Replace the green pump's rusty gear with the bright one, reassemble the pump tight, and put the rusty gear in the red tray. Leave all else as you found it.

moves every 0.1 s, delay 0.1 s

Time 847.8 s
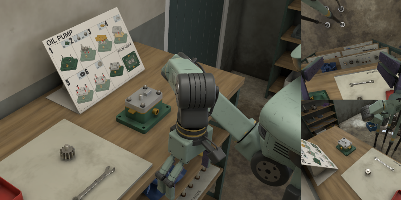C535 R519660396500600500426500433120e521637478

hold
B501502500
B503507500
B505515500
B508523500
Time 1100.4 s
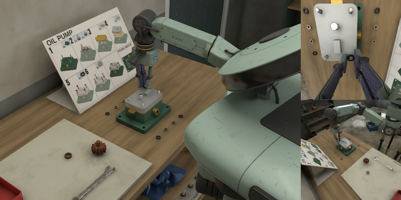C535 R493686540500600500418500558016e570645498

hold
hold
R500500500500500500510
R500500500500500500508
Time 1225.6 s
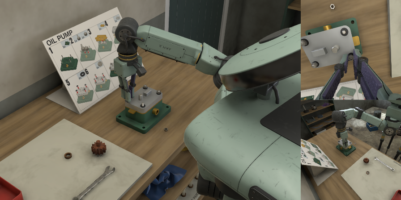C535 R479685520500600500424500435012e563653503

hold
R500500500500504500500
R500500500500524500500
R500500500500544500500
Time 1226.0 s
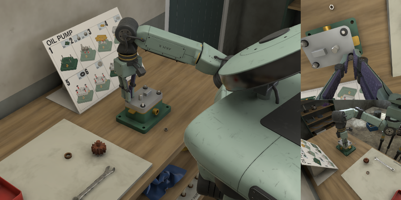C535 R479685520500600500421500439011e563653502

R500500500500555500500e504481491
R500500500500557500500
R500500500500556500500
R500500500500558500500e501493497
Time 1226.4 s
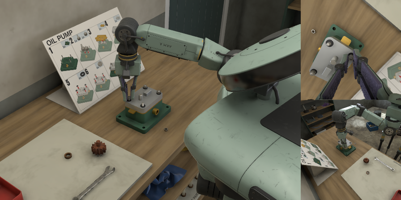C535 R479685520500600500401500514011e564646499

R500500500500557500500
R500500500500556500500e499501501
R500500500500556500500
R500500500500556500500e499502501
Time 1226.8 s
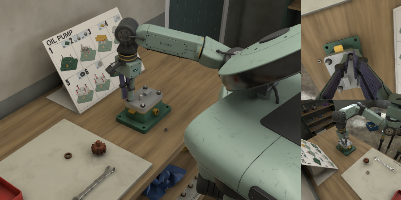C535 R479685520500600500444500583011e565643498

R500500500500557500500e499500500
R500500500500557500500e499503502
R500500500500557500500
R500500500500557500500e499501501
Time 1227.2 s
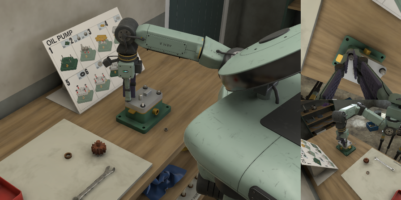C535 R479685520500600500523500597011e564644498

R500500500500558500500e499499500
R500500500500557500500e499503501
R500501500500557500500
R500500500500556500500e499501501
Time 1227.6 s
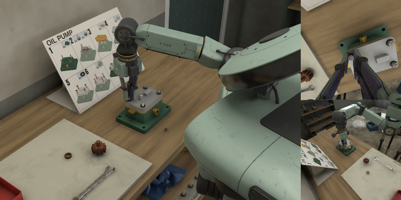C535 R479685520500600500588500547011e564643498

R500501500500557500500e500500501
R500501500499557500500e499503502
R500501500500557500500e500499499
R500501500500557500500e500502501
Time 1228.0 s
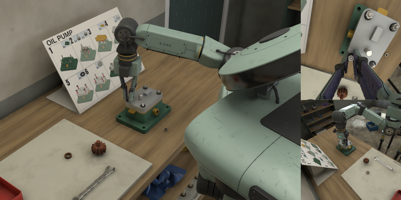C535 R478685520500600500594500467011e564643498

R500501500500557500500e500498499
R500501500500555500500
R500501500500548500500e500499499
R500501500500537500510
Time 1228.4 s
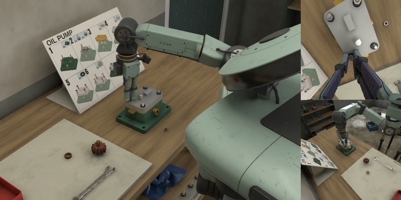C535 R479685520500600500541500409011e564641497

R500501500499522500508
hold
hold
R500499500500496500500
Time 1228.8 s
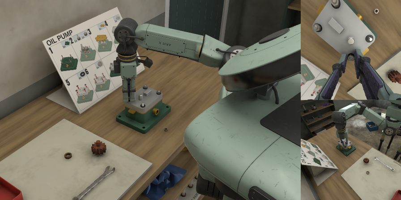C535 R479686520500600500515500401019e564641497

R500499500500477500500e500511506
R500500500500456500500
R500501500500444500500
R500500500500442500500
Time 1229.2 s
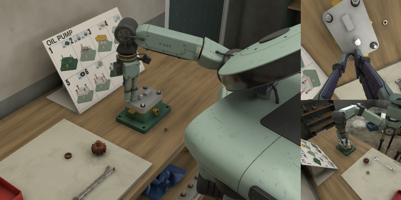C535 R479686520500600500555500416019e564645499

R499500500500443500500
R499500500500444500500
R500500500500444500500e499505502
R500500499500442500500
